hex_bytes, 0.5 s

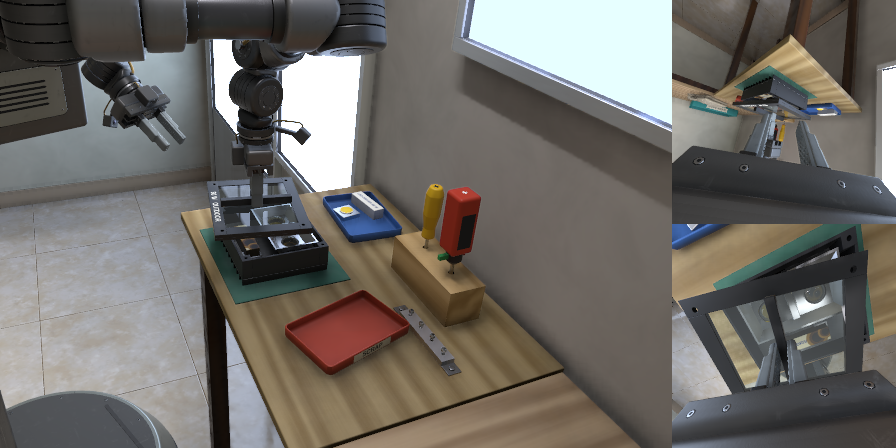R -118 556 1031, 0 100 0, 24 0 -97, 11. L -308 509 1173, 71 57 -42, 51 0 86, 36. Base. Camera 658, 3 50 86, 100 -6 0

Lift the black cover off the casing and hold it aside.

5B551B7A680E803C5FFFF800800800800800800ACE800800800
